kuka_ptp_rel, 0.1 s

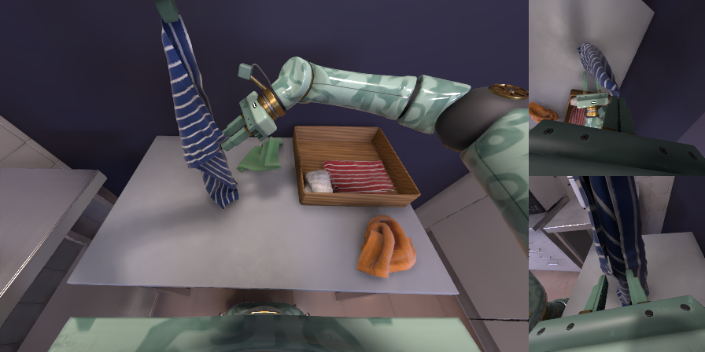R joints 98 19 -93 82 -60 59 -76, 488 93 1051, -22 80 -56, 97 26 -1, 33. L joints 126 30 -71 93 150 -140 -142, 489 136 1288, 40 -3 -92, 91 15 39, 1. Torso joints 309. Base. Head 0 52. Camera 153 0 1337, 62 0 -79, 0 -100 0

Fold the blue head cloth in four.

L: GRIP(0.0)
